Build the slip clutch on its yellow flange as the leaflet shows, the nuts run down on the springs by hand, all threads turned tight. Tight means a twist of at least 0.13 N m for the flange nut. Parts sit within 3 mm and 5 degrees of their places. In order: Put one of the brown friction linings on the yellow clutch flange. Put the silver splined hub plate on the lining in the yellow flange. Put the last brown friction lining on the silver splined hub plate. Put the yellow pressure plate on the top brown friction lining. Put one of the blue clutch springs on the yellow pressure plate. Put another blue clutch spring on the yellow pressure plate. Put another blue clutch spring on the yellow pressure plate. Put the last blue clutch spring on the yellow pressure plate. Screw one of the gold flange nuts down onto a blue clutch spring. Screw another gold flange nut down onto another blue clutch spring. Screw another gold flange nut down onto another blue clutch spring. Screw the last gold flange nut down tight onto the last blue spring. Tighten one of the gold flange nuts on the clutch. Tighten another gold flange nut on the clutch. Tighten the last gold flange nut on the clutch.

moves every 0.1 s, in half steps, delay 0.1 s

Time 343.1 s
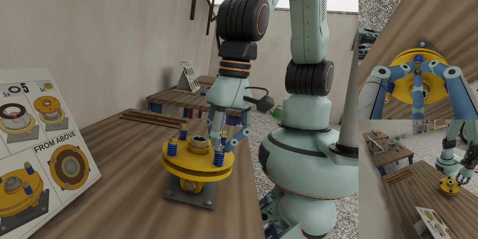C517 R527545356500600500400500502010t500486646i511506646m489506646e570424406

R500496500500504500500
R500494500500504500500t501533476i464484469m532471465
R500494500500504500500
R500496500500504500500
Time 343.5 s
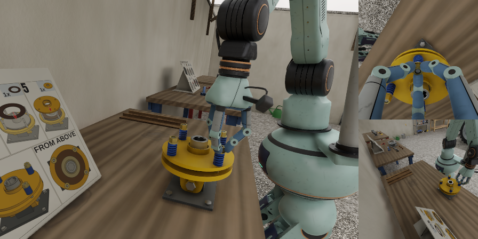C517 R527545356500600500400500504010t500486646i511506646m489506646e570424406

R500494500500504500500
R500494500500504500500
R500496500500504500500
R500494500500504500500
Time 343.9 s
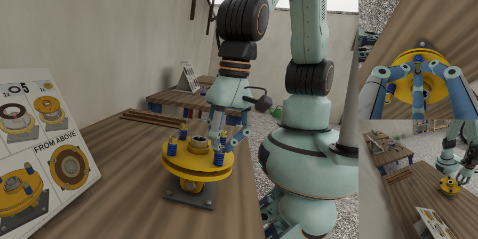C517 R527545356500600500400500506010t500486646i511506646m489506646e570424406

R500494500500504500500
hold
hold
R500496500500520500500
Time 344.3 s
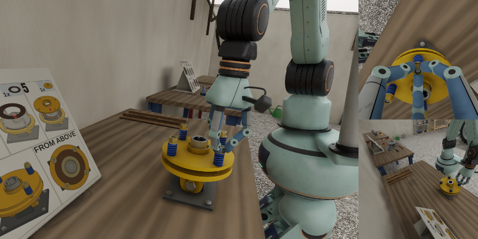C517 R527545356500600500400500507010t500486646i511506646m489506646e570424406

R500496500500534500500
R500494500500524500500
R500494498500510500500
hold
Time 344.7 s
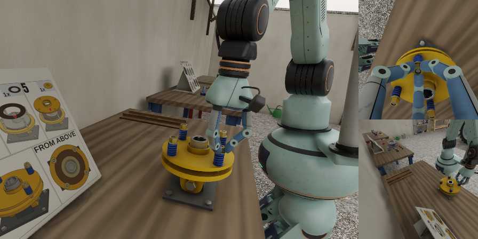C517 R527545356500600500402500522011t500486646i512505646m489507646e570424406

hold
Rt500518489i479491487m520483484
Rt500499500i500499500m501500500
Rt500498500i502501500m498501500
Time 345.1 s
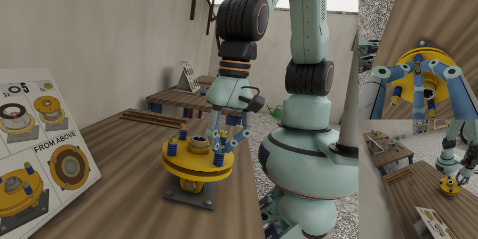C517 R527545356500600500403500523011t500486646i513505646m489508646e570424406

Rt500497500i503502500m496502500
R502498500t500494499i506505499m493503499
Rt500493499i506505500m492503499
Rt500495500m494502500
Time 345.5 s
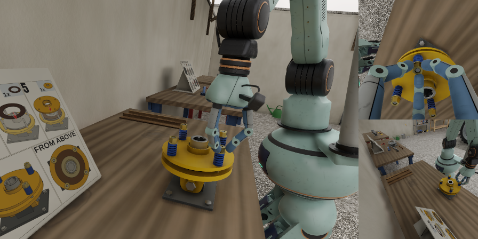C517 R527544356500600500403500523023t500480646i517508646m484510646e570424406

Ri502503501m497501501
R500490500t500500501
R500472500
R493460516496490503500
